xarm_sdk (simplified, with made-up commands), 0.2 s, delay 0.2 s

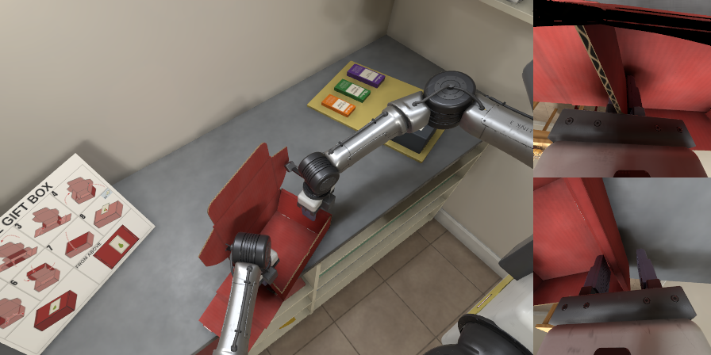R 484 109 66, 1 1 -100, 27 -96 -1, 43. L 427 328 21, -6 -1 -100, 26 -97 0, 5. Base. Camera 170 409 880, 49 -26 -83, -57 -82 -8
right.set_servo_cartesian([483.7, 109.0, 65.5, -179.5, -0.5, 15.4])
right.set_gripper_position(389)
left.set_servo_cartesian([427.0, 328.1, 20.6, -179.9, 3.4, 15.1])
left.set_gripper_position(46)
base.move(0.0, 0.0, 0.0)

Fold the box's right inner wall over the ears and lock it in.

right.set_servo_cartesian([483.9, 102.8, 34.0, -179.7, 0.0, 15.3])
right.set_gripper_position(0)
left.set_servo_cartesian([425.5, 327.1, 17.6, -179.9, 4.0, 15.6])
left.set_gripper_position(0)
base.move(-0.1, 0.0, 0.0)
